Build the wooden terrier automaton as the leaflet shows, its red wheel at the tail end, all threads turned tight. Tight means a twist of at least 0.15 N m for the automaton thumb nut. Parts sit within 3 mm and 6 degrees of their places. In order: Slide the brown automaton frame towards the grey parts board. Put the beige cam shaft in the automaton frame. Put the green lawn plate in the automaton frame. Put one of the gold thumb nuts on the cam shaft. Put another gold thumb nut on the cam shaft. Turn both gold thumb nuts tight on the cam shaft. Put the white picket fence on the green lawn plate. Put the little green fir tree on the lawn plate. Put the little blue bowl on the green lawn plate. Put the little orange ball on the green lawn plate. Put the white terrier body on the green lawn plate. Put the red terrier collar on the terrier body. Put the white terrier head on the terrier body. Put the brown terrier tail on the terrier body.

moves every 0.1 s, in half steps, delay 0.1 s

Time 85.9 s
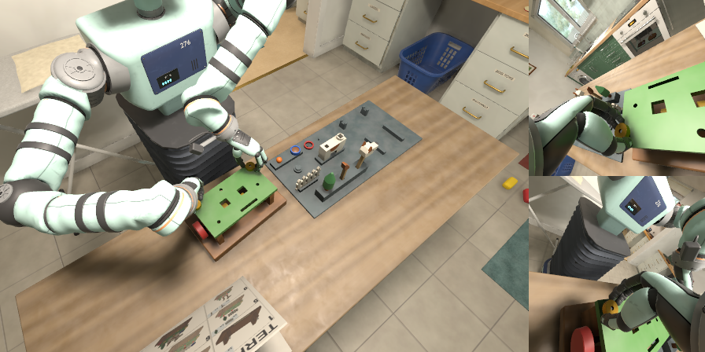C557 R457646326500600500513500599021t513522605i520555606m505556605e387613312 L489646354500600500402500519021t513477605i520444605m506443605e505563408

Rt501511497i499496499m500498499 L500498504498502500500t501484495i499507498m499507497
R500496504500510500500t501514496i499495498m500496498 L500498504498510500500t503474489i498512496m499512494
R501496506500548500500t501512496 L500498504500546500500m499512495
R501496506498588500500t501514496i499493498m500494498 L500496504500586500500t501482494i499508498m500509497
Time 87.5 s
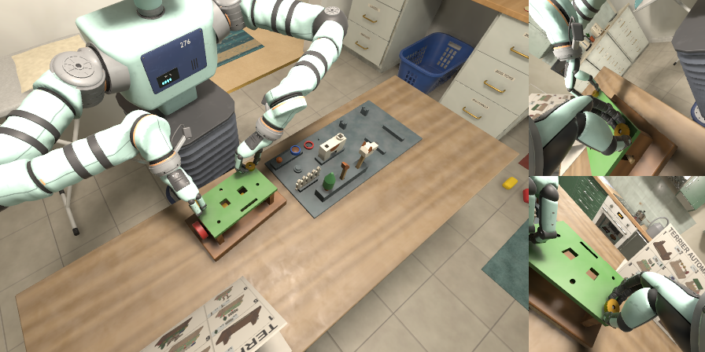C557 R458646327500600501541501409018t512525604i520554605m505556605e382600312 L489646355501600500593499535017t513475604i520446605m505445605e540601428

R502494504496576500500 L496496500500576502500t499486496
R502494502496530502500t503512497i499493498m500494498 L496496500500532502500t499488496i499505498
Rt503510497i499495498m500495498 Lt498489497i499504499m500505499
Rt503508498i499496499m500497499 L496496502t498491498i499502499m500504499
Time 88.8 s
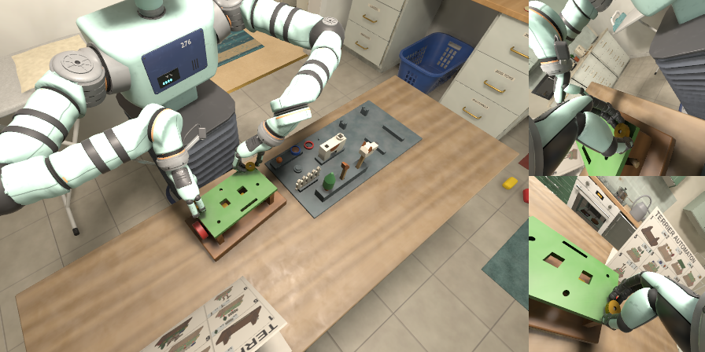C557 R458646327499600501554501416027t512520605i521559606m505561605e379603312 L489647355501600500587499550026t514480604i520442605m506441605e541599430

R498496500500394498500t500498500 L498496502498396500500i500499500
R498496500498398498500 L496496502498400500500t499501500i500499500
R500496500500398498500i499500500 L498496502498400502500
R500496498502398498500 L500496502498398502500
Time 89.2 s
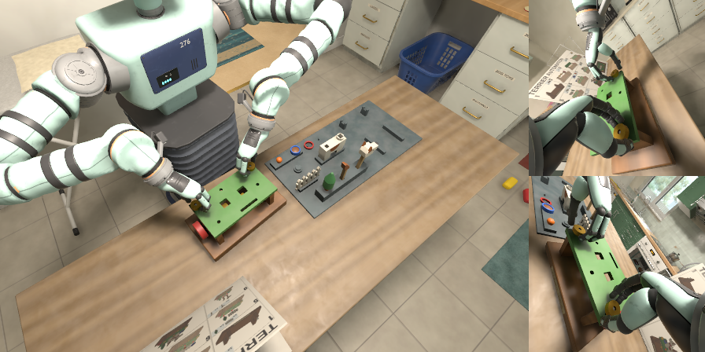C557 R457646327498600499598502480029t512519605i521560606m505560605e363606316 L489647355500600501526499597029t513481604i520440605m506440605e540583433

R500496500502396498500 L500496500498396500500
R500498500502394498500 L500494500498394498500
R500498500502394498500 L500494500498392498500
R500496502502392500500 L498496500500390498500
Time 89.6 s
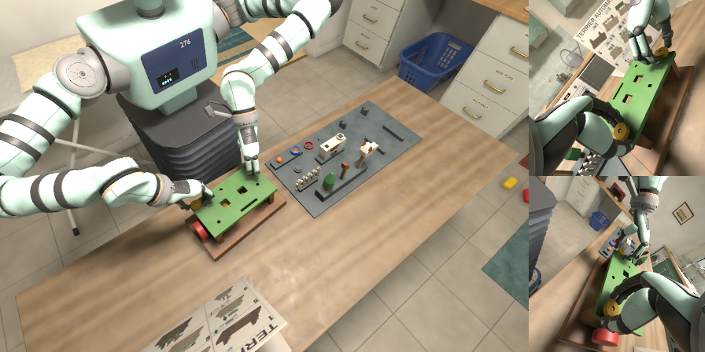C557 R457646326500600499582500557029t512518605i520560606m505560605e368611315 L489647355499600500448499585029t513482604i520440605m506440605e529573421

R500496504500390502500 L500496500500390498500
R500496504500392502500 L502494502500392496500
R502494504500412500500 L500494504502412496500
R502494504500456500500 L498494504502456498500
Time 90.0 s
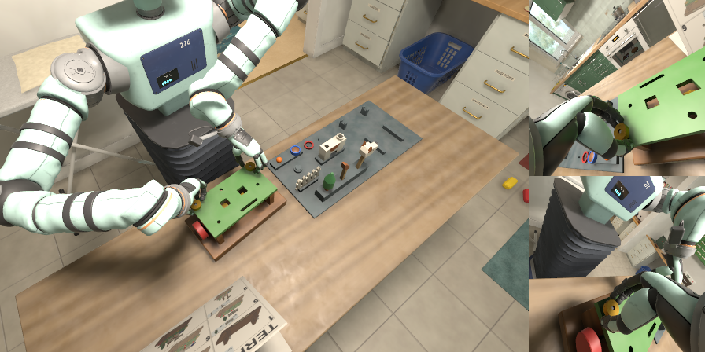C557 R457646326501600500519500598029t512518605i520560606m505560605e385613312 L489647354500600500403500525029t513482604i520440605m506440605e508564409

L498494504500488498500
R500496504498498502500
hold
L500498502
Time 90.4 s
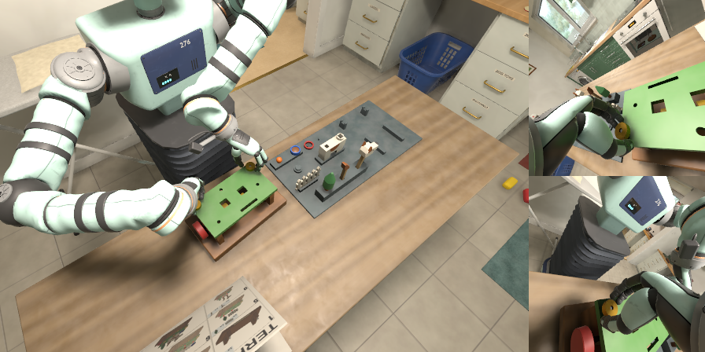C557 R458646326500600500513500599029t512518605i520560606m505560605e387613312 L489646354500600500402500520029t513482604i520440605m506440605e506563408

hold
hold
R498498504
hold
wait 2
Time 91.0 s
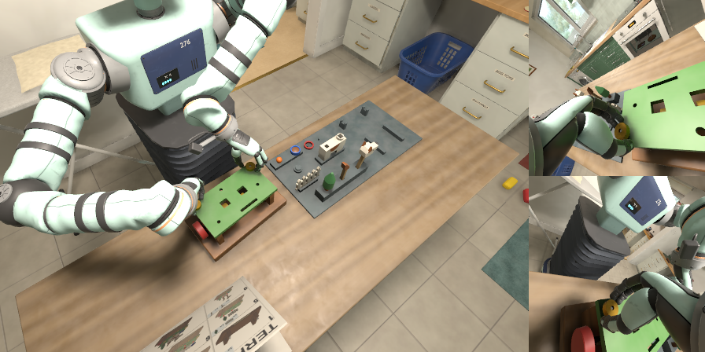C557 R457646326500600500513500599029t512518605i520560606m505560605e387613312 L489646354500600500402501520029t513482604i520440605m506440605e506563408

Rt501506500i500494500m501495500 L500498502500498500500t500496500i500504500m500505500
R500498502500498500500
Rt500503500i500497500m500497500 Lt500496500i500504500
R500496504500500500500t501509497i500497498m500497498 Lt500496500i500503500m500499500
Rt502517495i499493498m499494497 Lt500492498i499504499m500505498
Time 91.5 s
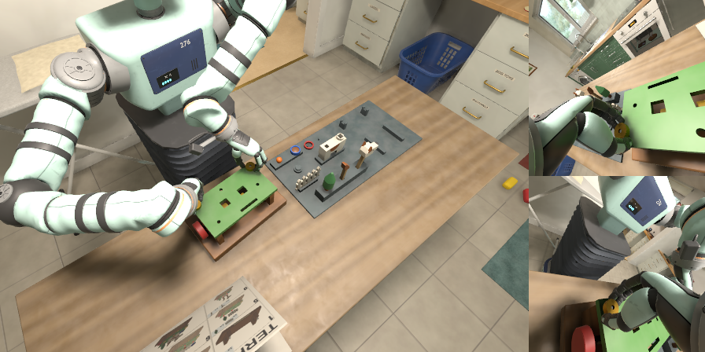C557 R457646326500600500513500599021t513522605i520555606m505556605e387613312 L489646354500600500402501519022t513478604i520444605m505443605e505563408

R498496504500510500500t502520493i499492497m500493496 L500496504500510500500t502480493i499510497m499511496
R499496506500548500500t503524490i499489496m499491496 L500498504500548500500t502479492i498511496m499512495
R501496506500588500500t503524490 L498498504500588502500t502479493i499511497m499512496
R501496506500606500500t504524491i498489497m500490497 L499496506500604502500t502479492
